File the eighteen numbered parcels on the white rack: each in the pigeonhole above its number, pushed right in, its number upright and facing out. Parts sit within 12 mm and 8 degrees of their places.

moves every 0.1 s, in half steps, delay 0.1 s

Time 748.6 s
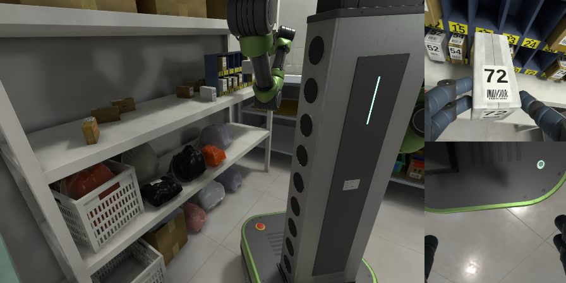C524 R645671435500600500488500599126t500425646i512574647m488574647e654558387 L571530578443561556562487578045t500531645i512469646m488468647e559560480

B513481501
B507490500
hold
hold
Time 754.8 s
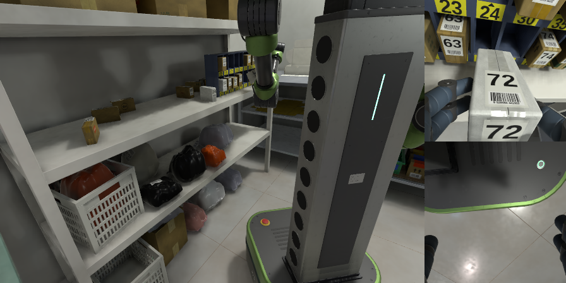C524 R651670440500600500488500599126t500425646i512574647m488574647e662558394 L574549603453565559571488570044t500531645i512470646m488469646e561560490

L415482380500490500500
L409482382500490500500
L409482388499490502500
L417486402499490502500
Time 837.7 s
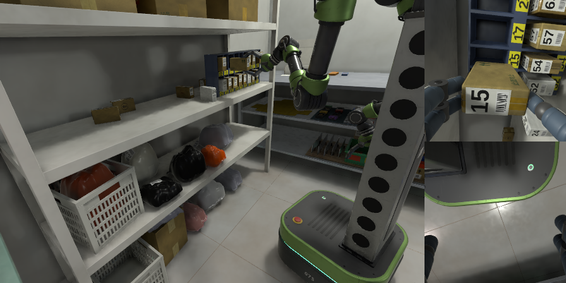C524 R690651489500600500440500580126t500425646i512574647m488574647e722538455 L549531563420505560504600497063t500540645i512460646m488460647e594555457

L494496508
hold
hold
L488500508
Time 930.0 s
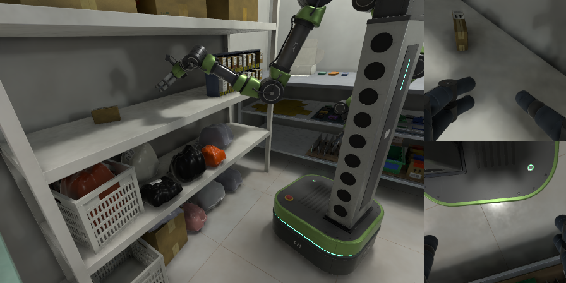C524 R694651531500600500441500581126t500425646i512574647m488574647e726538496 L436545509418558501493489599045t500532645i512469647m488469647e563552481

L358508424504488496500
L361514426504488496500
L366518430504488496500
L383524439504490496500
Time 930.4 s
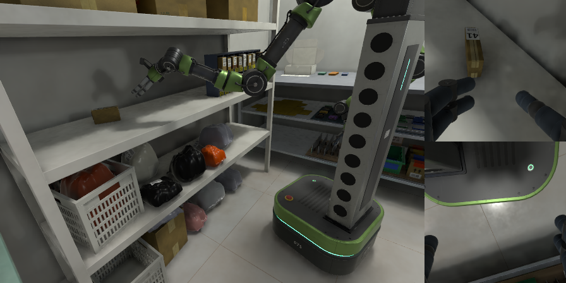C524 R694651531500600500441500581126t500425646i512574647m488574647e726538496 L412547496420560497486486598045t500532645i512469647m488469647e544542478

L402526451504490496500
L431526465503492497500
L454520479501494499500
L478512490
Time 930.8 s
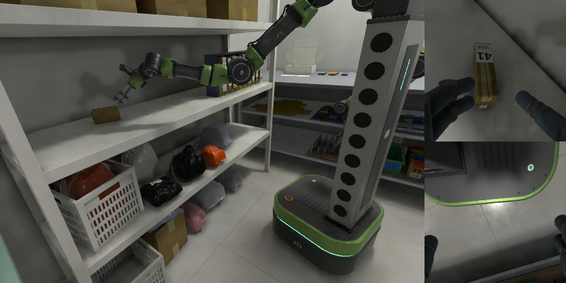C524 R694651531500600500441500581126t500425646i512574647m488574647e726538496 L395552488422562494481484597045t500532645i512469647m488469647e529529475

hold
L500500500
hold
hold
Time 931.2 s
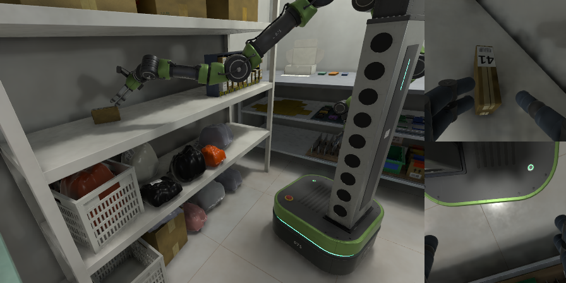C524 R694651531500600500441500581126t500425646i512574647m488574647e726538496 L393553487422562494480484597045t500532645i512469647m488469647e527526475

hold
L500510500
L496524498
L493538495
L492542494
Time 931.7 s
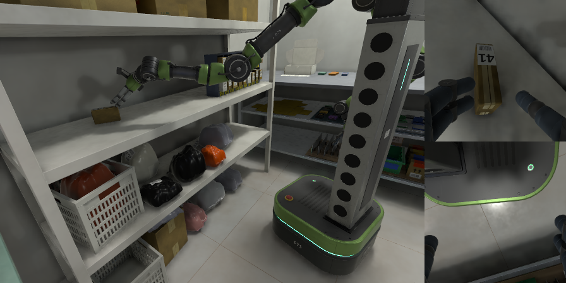C524 R694651531500600500441500581126t500425646i512574647m488574647e726538496 L393554487422562494480484597045t500532645i512469647m488469647e526526475

L493540495
L494534497
L499522499
hold
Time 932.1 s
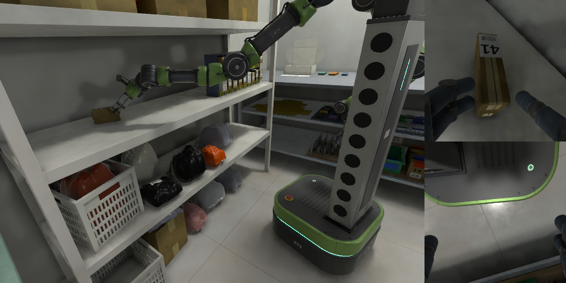C524 R694651531500600500441500581126t500425646i512574647m488574647e726538496 L391561486422562494480484597045t500532645i512469647m488469647e524524475

hold
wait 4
L500494500
hold
hold
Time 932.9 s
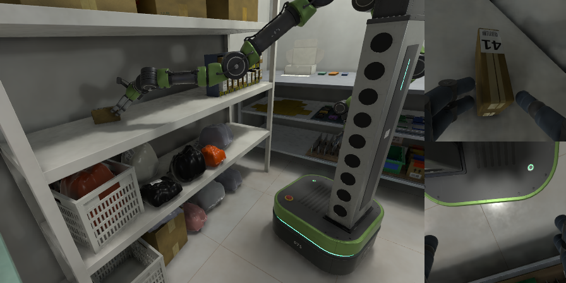C524 R694651531500600500441500581126t500425646i512574647m488574647e726538496 L391564486422562494480484597045t500532645i512469647m488469647e524523475

hold
Lt500496500i500504500m500504500
Lt500495500i500505500m500505500
Lt500495500i500505500
Lt500495500i500505500m500505500
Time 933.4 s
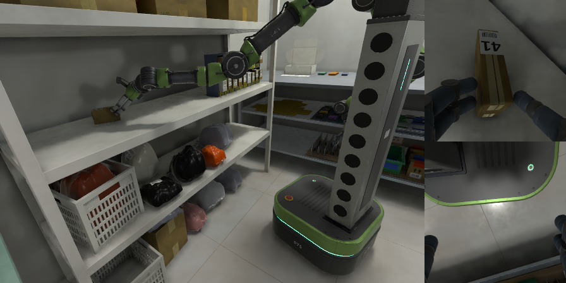C524 R694651531500600500441500581126t500425646i512574647m488574647e726538496 L391563486422562494480484597038t500528645i512473647m488473646e524523475

Lt500495500i500505500m500505500
Lt500495500i500505500m500505500
Lt500501500i500501500m500505500
Lt500496499i500503499m500502499
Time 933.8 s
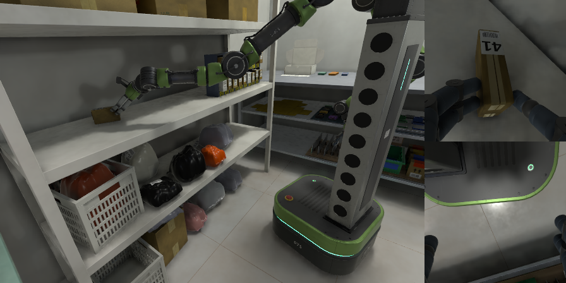C524 R694651531500600500441500581126t500425646i512574647m488574647e726538496 L391563486422562494480484597031t500525646i512477647m488476647e524523475

Lt500492497i500506498m500505498
Lt500487496i500508498m500507498
Li500508498m500508498
Li500509498
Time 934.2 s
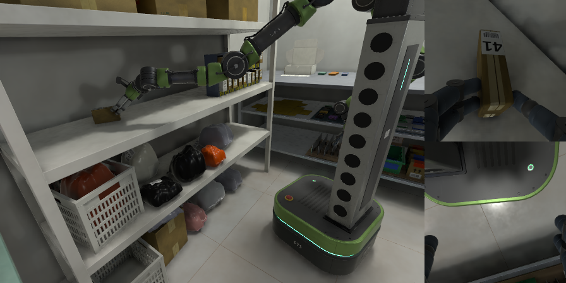C524 R694651531500600500441500581126t500425646i512574647m488574647e726538496 L391563486422562494480484597029t500523645i512477647m488477646e524523475

Li500509497m500509497
hold
hold
L504482499
L506466497500498500500
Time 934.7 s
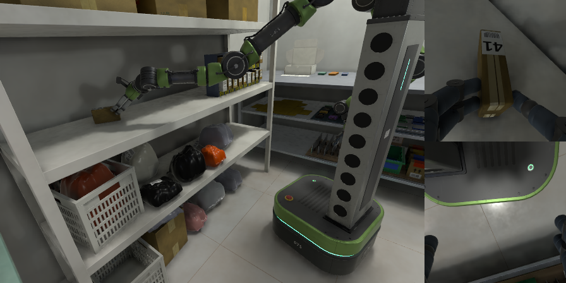C524 R694651531500600500441500581126t500425646i512574647m488574647e726538496 L391563486422562494480484597028t500523645i512477646m488477646e524523475

L511454488500494500500
L518454475500490500500
L535458449501482499500
L551462422503474500500
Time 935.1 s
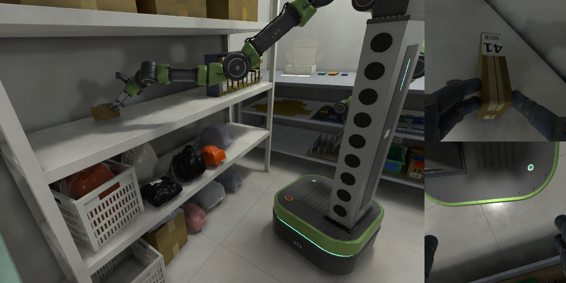C524 R694651531500600500441500581126t500425646i512574647m488574647e726538496 L391558485422562492478484596028t500523645i512477646m488477646e526525474

L569470394503468500500
L581478378501464501500
L589484369500462500500
L592490366501460499500
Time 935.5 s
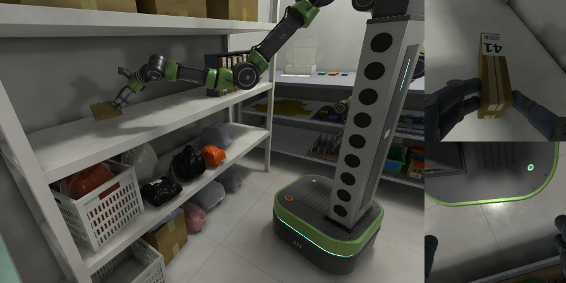C524 R694651531500600500441500581126t500425646i512574647m488574647e726538496 L401553469425563480462483591028t500523645i512477646m488477646e535535471

L592492366501460499500
L592494366501460499500
L592496369501462499500
L590496376503462497500
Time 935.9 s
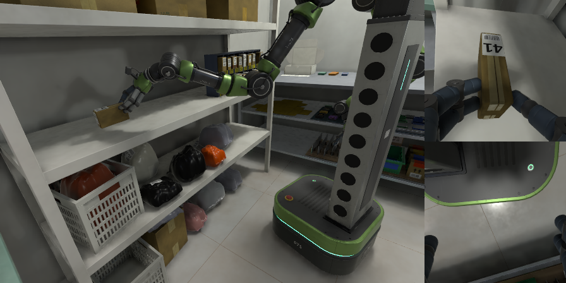C524 R694651531500600500441500581126t500425646i512574647m488574647e726538496 L415551449431563466444483581028t500523645i512477646m488477646e547543467

L579498391503466497500
L567496410501472499500
L549498434501480499500
L535498455500486500500
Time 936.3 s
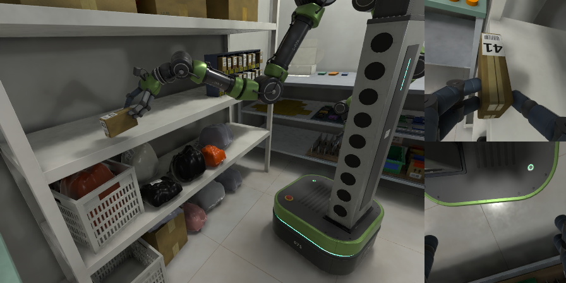C524 R694651531500600500441500581126t500425646i512574647m488574647e726538496 L431551426441565453427482566028t500523645i512477646m488477646e554547464

L518498475500492500500
L509498489
L503498497500498500500
hold
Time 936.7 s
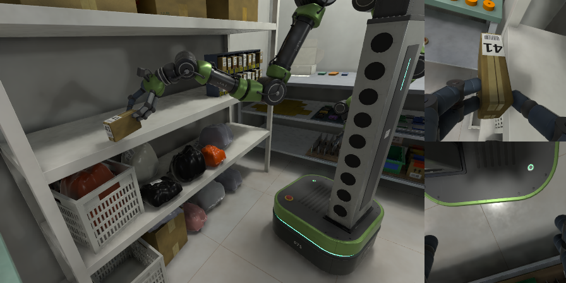C524 R694651531500600500441500581126t500425646i512574647m488574647e726538496 L435551420444565449423482562028t500523645i512477646m488477646e556548463

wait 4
L503498503
hold
hold
L501498501 B501498497
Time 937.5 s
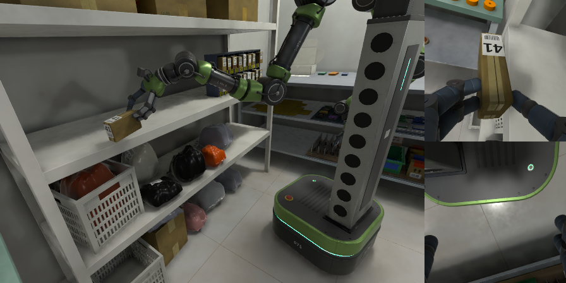C524 R694651531500600500441500581126t500425646i512574647m488574647e726538496 L435551420444566449423482561028t500523645i512477646m488477646e556548463

B503494486
B506488471
B508482456
B511477444
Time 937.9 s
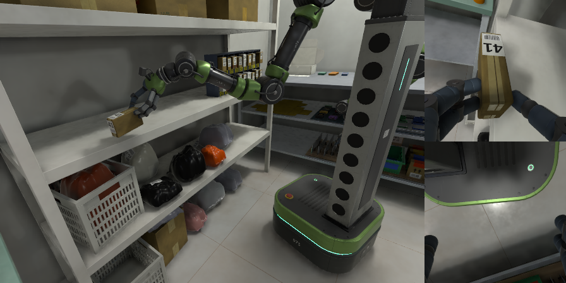C524 R696650531500600501445500583126t500425646i512574647m488574647e727538496 L433552430442566452426482564028t500523645i512477646m488477646e557548469

B513473434
B514470427
B514468423
B514468422
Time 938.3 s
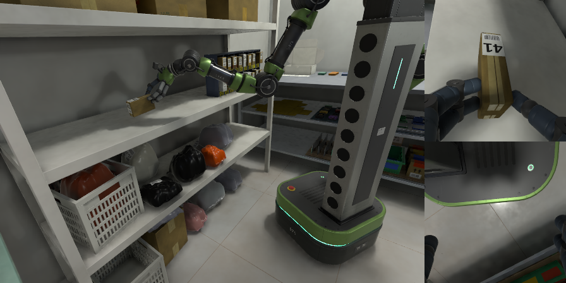C524 R710651534500600500463500593126t500425646i512574647m488574647e732538493 L432551489433566464440482578028t500523645i512477646m488477646e560548496

B514469426
B513472433
B511476443
B508482455
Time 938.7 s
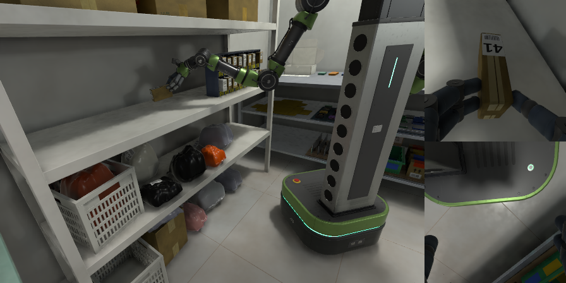C524 R723651533500600500480500598126t500425646i512574647m488574647e738538488 L442551540428565477455482588028t500523645i512477646m488477646e570548528

B506488469
B503495485
hold
hold
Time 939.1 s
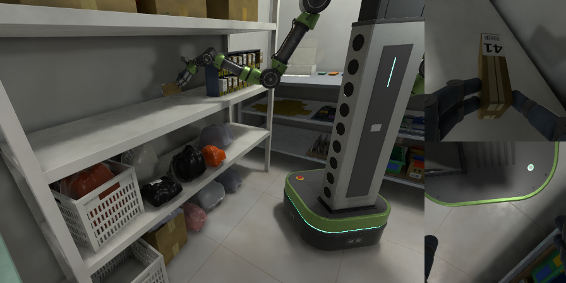C524 R730651532500600500490500599126t500425646i512574647m488574647e740538485 L451551566426565484464482592028t500523645i512477646m488477646e577548541

hold
hold
hold
hold
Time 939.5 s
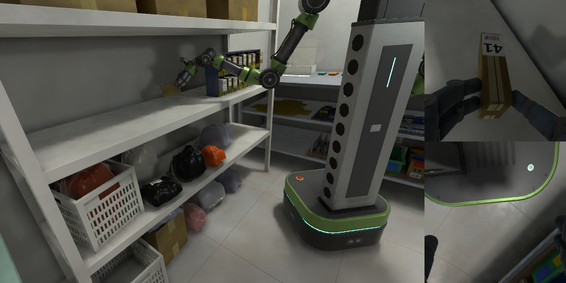C524 R730651531500600500490500599126t500425646i512574647m488574647e740538485 L450551565426566484464482592028t500523645i512477646m488477646e577548541

hold
hold
hold
hold
L504498487500496500500
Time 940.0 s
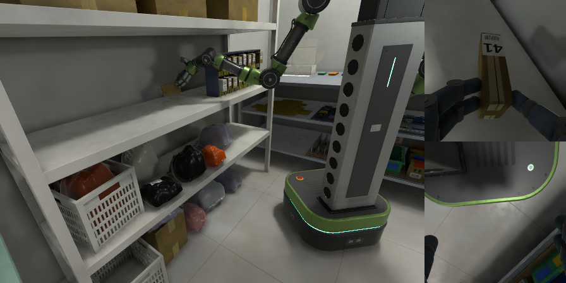C524 R730651531500600500490500599126t500425646i512574647m488574647e740538485 L450551565426566484464482592028t500523645i512477646m488477646e577548541

L507498471497490501500
L512498443497478501500
L518498420497470501500
L522498394496458501500
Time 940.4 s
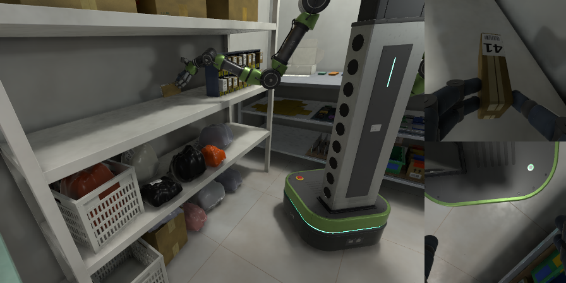C524 R730651531500600500490500599126t500425646i512574647m488574647e740538485 L451552561427565480460482590028t500523645i512477646m488477646e578549540

L528500375495450503500
L532502361495442503500
L537502354495438503500
L538502350496436501500
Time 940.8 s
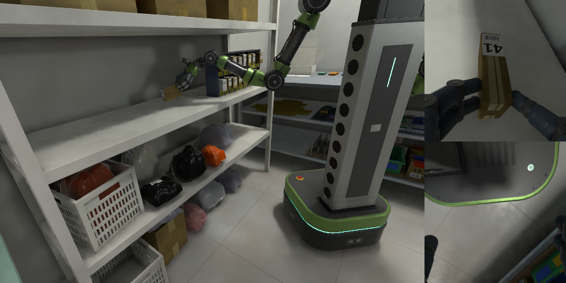C524 R730651531500600500490500599126t500425646i512574647m488574647e740538485 L455552541434564460438484576028t500523645i512477646m488477646e582551538

L538504350496436501500
L536506356496438501500
L534512370497440501500
L529516392497446501500
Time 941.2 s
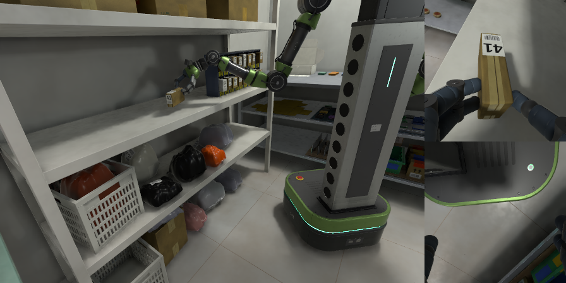C524 R730651531500600500490500599126t500425646i512574647m488574647e740538485 L461553515453563438414485549028t500523645i512477646m488477646e583551535

L523522415497454501500
L516528444497468501500
L511534466500478500500
L507536483
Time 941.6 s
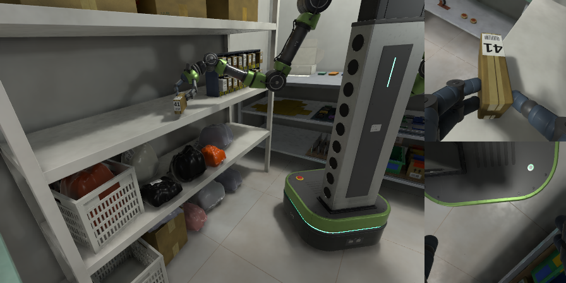C524 R730651531500600500490500599126t500425646i512574647m488574647e740538485 L465556500470562428405485526028t500523645i512477646m488477646e581550533

L504534495
L503522499
hold
L502502501
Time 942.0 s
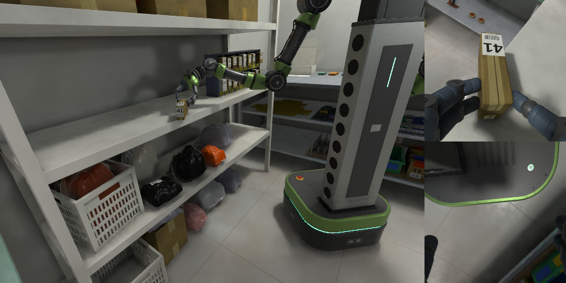C524 R730651531500600500490500599126t500425646i512574647m488574647e740538485 L466562497475563426403485519028t500523645i512478646m488477646e581551533

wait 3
Lt500493498i500506499m500507498
L502496501t500498499i500502499m500502499
Lt500501500i500499500m500499500
L502492501t500502500i500498500m500498500
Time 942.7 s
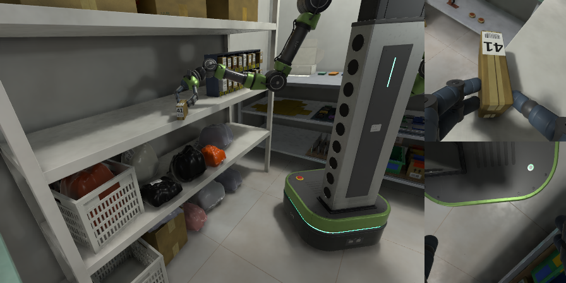C524 R730651531500600500490500599126t500425646i512574647m488574647e740538485 L466563497475562426403485520030t500524645i512477646m488477646e581551533

L501480504t500503500i500497500m500497500
L501466509t500504500i500496500m500496500
L502450513t500512500i500488500m500488500
L505442516499502502500t500520500i500480500m500481500
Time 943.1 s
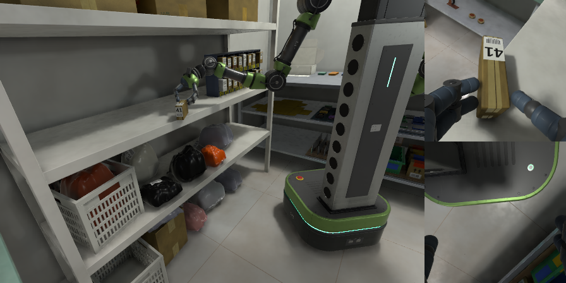C524 R730651531500600500490500599126t500425646i512574647m488574647e740538485 L466561497475562426403485520035t500527645i512474646m488474646e580550533

L508446520497510503500i500482500m500482500
L518454523492522504500t500512500
L531464533489538507500
L547466543484554512500
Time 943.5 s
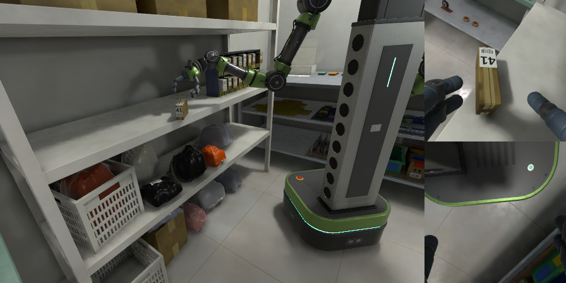C524 R730651531500600500490500599126t500425646i512574647m488574647e740538485 L467552500471561426404484525072t500545645i512456647m488456647e581551534

L564470556481566515500
L576474564477572518500
L584478573477572520500
L585484574476570522500
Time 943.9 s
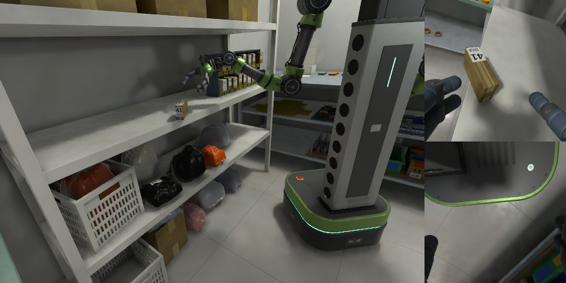C524 R730651531500600500490500599126t500425646i512574647m488574647e740538485 L477546511438549438424482562076t500547645i512454646m488454646e600557533

L585490574476564522500
L584494573477560520500
L584498573479556520500
L582500573481554521500
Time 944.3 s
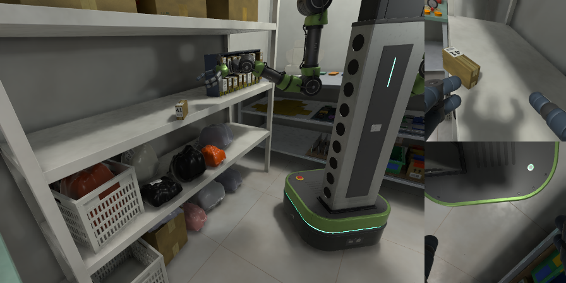C524 R730651531500600500490500599126t500425646i512574647m488574647e740538485 L489544522416535458450484585076t500547645i512454646m488454646e625559532

L584504573480552523500
L583506575479552525500
L588508579480552529500
L591510582481554534500
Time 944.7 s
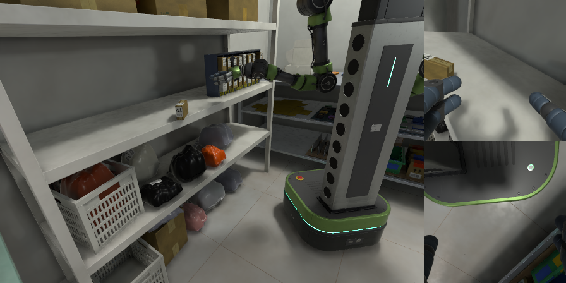C524 R730651531500600500490500599126t500425646i512574647m488574647e740538485 L503544535404520482480491598076t500547645i512454646m488454646e643556534

L598514588481558540500
L601516591480560544500
L599518591483558547500
L593518584485556546500
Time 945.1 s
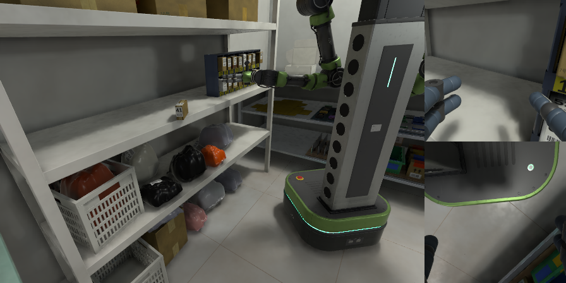C524 R730651531500600500490500599126t500425646i512574647m488574647e740538485 L521545552402496517517504599076t500547645i512454646m488454646e657551537

L577518573487548540500
L563516558490540532500
L545514544492530525500
L533510529494522517500
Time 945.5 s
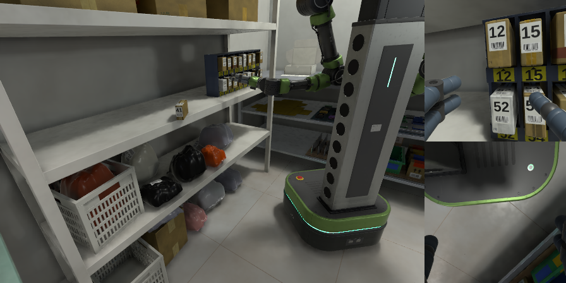C524 R730651531500600500490500599126t500425646i512574647m488574647e740538485 L533547564411478540538516591076t500547645i512454646m488454646e660549539

L518506516
hold
hold
hold
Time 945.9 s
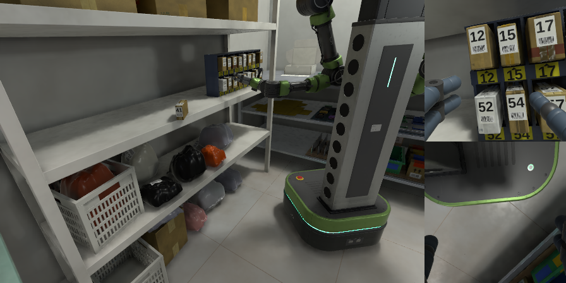C524 R730651531500600500490500599126t500425646i512574647m488574647e740538485 L538548568417472549545521587076t500547645i512454646m488454646e660549539

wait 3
L496502501
hold
L496502501
hold
hold
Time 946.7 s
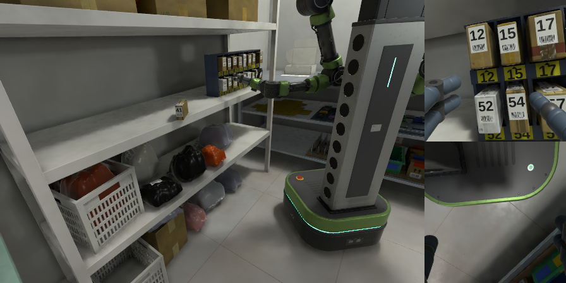C524 R730651531500600500490500599126t500425646i512574647m488574647e740538485 L537549568417472549545521587076t500547645i512454646m488454646e659549539

hold
B500502503
B499508511
B499515521
B498522531
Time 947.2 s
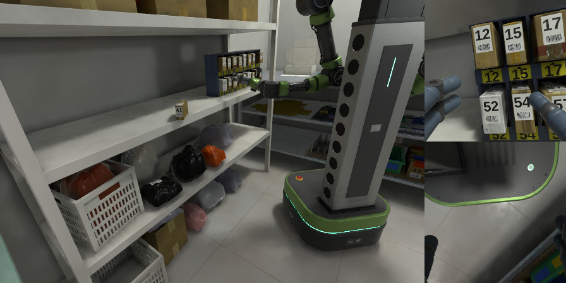C524 R728651532500600500488500599126t500425646i512574647m488574647e739538486 L535548565417472548543521588076t500547645i512454646m488454646e658550538

B497528539
B496535548
B496540556
B495545564
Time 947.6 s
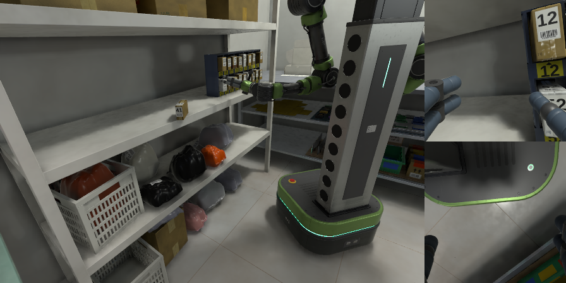C524 R716651535500600500478500598126t500425646i512574647m488574647e732538490 L521548549412472539534521592076t500547645i512454646m488454646e645550534

B494549570
B493553575
B492556579
B491559583
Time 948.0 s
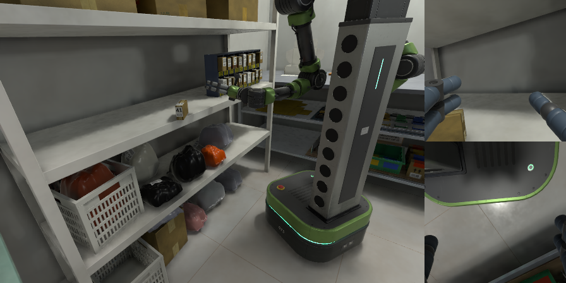C524 R690651537500600500457500590126t500425646i512574647m488574647e717538497 L496549507406472519513521597076t500547645i512454646m488454646e624550523

B491560586
B491561587
B492561587
B492561585
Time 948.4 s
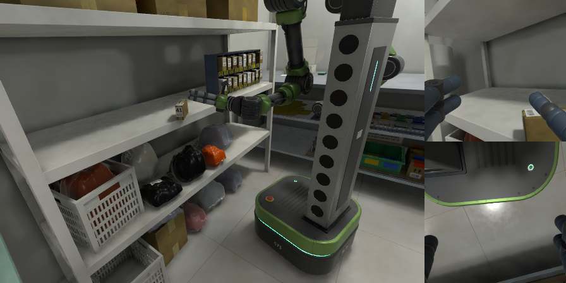C524 R661651533500600500437500577126t500425646i512574647m488574647e697538500 L480549457404473496489521597076t500547645i512454646m488454646e601550503

B492559583
B492557580
B492553576
B493550571
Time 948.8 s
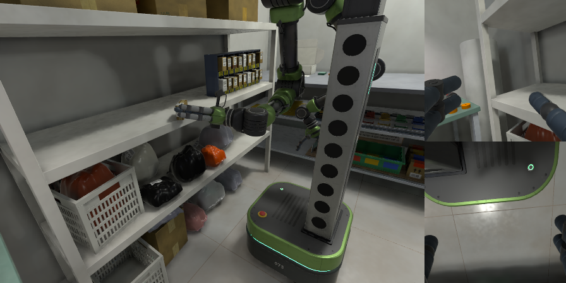C524 R634651522500600500420500560126t500425646i512574647m488574647e677538498 L476549405408473473467521592076t500547645i512454646m488454646e583550478

B494545565
B496540557
B496535549
B497529541
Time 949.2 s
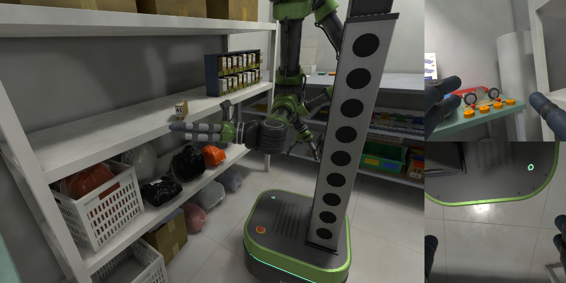C524 R617651510500600500411500545126t500425646i512574647m488574647e662538494 L482549367414473457451521585076t500547645i512454646m488454646e573550456

B498523532
B499516522
B499509513
hold
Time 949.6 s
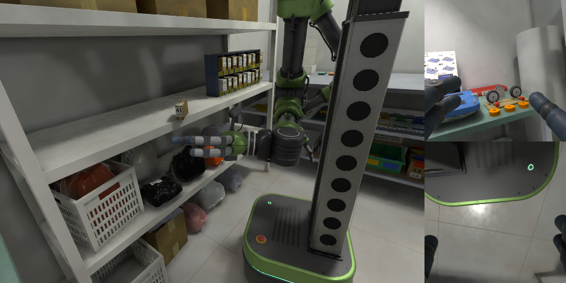C524 R609650503500600500407500538126t500425646i512574647m488574647e655538491 L487549349418473450444521580076t500547645i512454646m488454646e570550445

hold
hold
hold
hold
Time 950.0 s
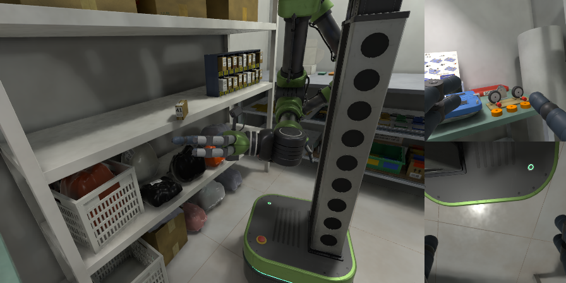C524 R609651503500600500407500537126t500425646i512574647m488574647e655538490 L488548349418472450444521580076t500547645i512454646m488454646e570550444

L495504509496506501500
L492506524490512504500
L486510547481522505500
L479514569473530509500
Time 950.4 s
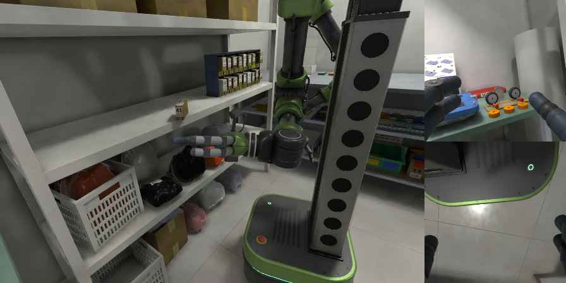C524 R609651503500600500407500537126t500425646i512574647m488574647e655538490 L487549351416470454447523582076t500547645i512454646m488454646e570550443

L473518592463542510500
L468524609456552514500
L466526620450558515500
L465528624448562515500
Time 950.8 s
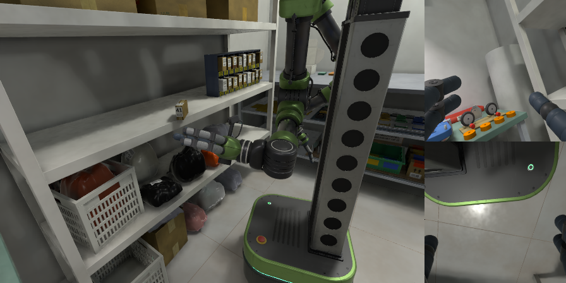C524 R609651503500600500407500537126t500425646i512574647m488574647e655538490 L482552367411458483465538586076t500547645i512454646m488454646e572551440

L465528628448562515500
L465526628448564517500
L466526630448564517500
L466526632446564517500
